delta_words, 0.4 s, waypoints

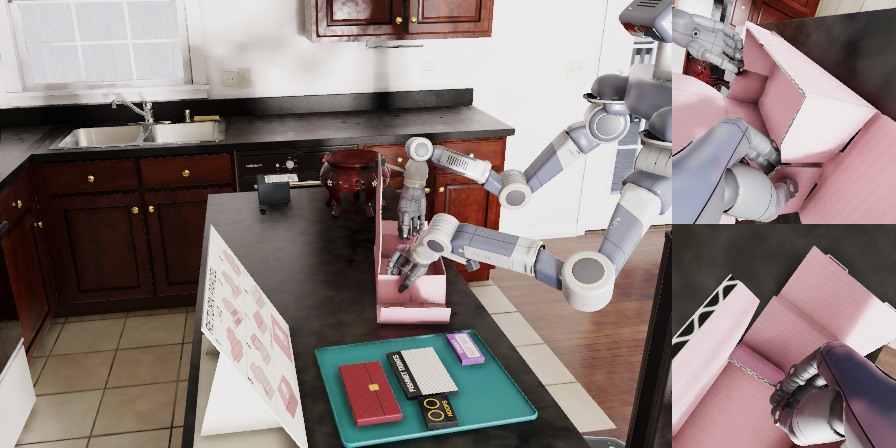R 177 669 1588, -11 63 -76, -3 77 64, 0, tips 15 43 123, 22 54 125, 4 49 125, -11 43 118, -27 51 109. L 146 704 1343, -47 88 6, -12 1 -99, 0, tips 18 -44 122, 21 -56 125, 5 -54 125, -13 -52 122, -27 -53 108. Base. Camera 750, -1 37 93, 100 2 0

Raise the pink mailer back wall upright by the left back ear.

R left 7 up 4 near 1 ccw 2t500502499i500500500m501500500r499508504l499502501 L left 2 down 4 near 2 tipaway 0t500474486i499521490m500508496r500503499l500500500 B500500500
